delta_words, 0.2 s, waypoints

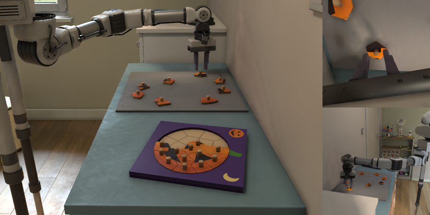R 167 400 1420, 0 100 0, -97 0 -25, 32. Base. Camera 1229, 0 38 92, 100 1 0

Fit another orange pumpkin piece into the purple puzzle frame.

R left 1 down 13 tipaway 0 B499500500
